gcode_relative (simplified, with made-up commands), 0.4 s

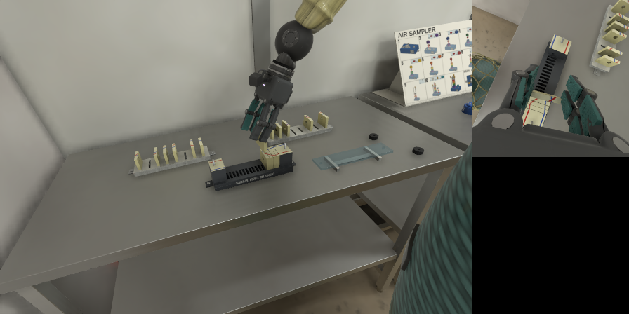R 580 -189 147, 23 41 -88, 87 -49 0, 51. Base. Camera 232 259 457, 57 -59 -57, -76 -64 -10

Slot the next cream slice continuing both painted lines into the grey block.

G91 G1 X-0.7 Y5.8 Z-4.6 A-0.1 B0.1 C-3.9 S41.0
